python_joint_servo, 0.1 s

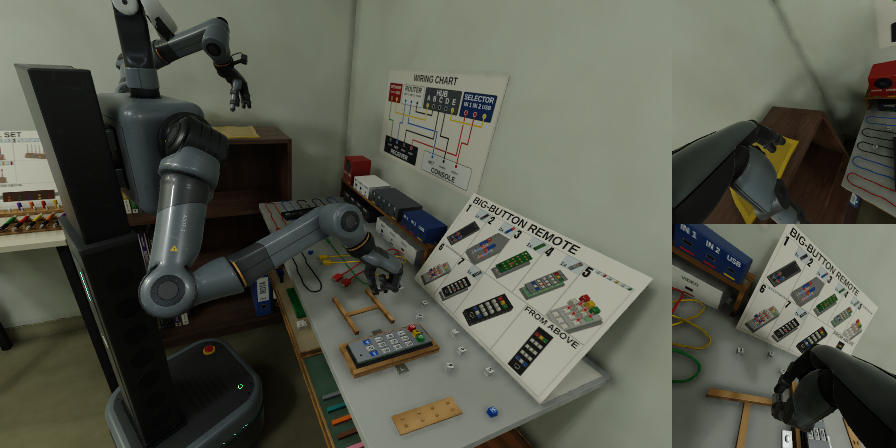R joints -35 26 28 133 18 -74 36, 317 -549 80, 3 -2 -100, 70 -72 3, 2, tips 16 33 124, 24 58 125, 6 44 73, -13 40 65. L joints 97 92 -56 122 -92 107 -98, 428 216 411, 0 0 -100, -82 -57 0, 96, tips 17 13 122, 29 -106 123, 6 -107 125, -18 -107 121. Torso joints 626. Camera -232 -870 555, 67 59 -44, 68 -73 6
right.servo_j([-0.611, 0.454, 0.496, 2.316, 0.322, -1.294, 0.629])
right.gripper.move(0.002)
right.move_thumb(0.016, 0.033, 0.124)
right.move_index(0.024, 0.058, 0.125)
right.move_middle(0.006, 0.044, 0.073)
right.move_ring(-0.013, 0.040, 0.065)
left.servo_j([1.692, 1.607, -0.974, 2.126, -1.612, 1.866, -1.707])
left.gripper.move(0.096)
left.move_thumb(0.017, 0.013, 0.122)
left.move_index(0.029, -0.106, 0.123)
left.move_middle(0.006, -0.107, 0.125)
left.move_ring(-0.018, -0.107, 0.121)
torso.move(0.626)

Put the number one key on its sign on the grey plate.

right.servo_j([-0.639, 0.497, 0.615, 2.220, 0.472, -1.216, 0.515])
right.gripper.move(0.000)
right.move_thumb(0.017, 0.035, 0.123)
right.move_index(0.024, 0.055, 0.124)
left.servo_j([1.694, 1.605, -0.974, 2.125, -1.612, 1.868, -1.708])
